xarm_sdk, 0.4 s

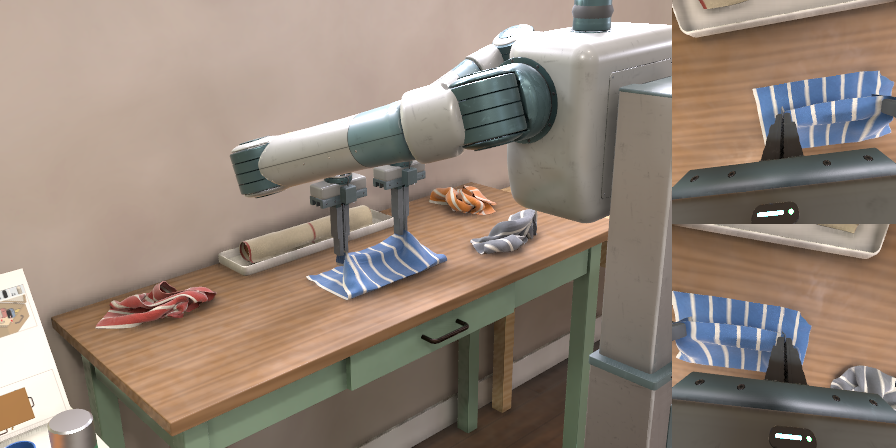R 601 -78 937, -1 0 -100, -1 -100 0, 2. L 603 110 938, 0 0 -100, -1 -100 0, 3. Base. Camera -718 1181 1622, 73 -59 -34, -64 -77 -4
right.set_servo_cartesian([600.7, -77.5, 937.0, 179.9, 0.4, -0.4])
right.set_gripper_position(16)
left.set_servo_cartesian([602.6, 110.1, 937.5, -179.9, 0.3, -0.5])
left.set_gripper_position(17)
base.move(0.0, 0.0, 0.0)

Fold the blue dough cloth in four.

right.set_servo_cartesian([632.4, -77.8, 900.1, 179.9, 0.1, -0.4])
right.set_gripper_position(14)
left.set_servo_cartesian([635.1, 110.4, 901.3, -179.9, -0.1, -0.4])
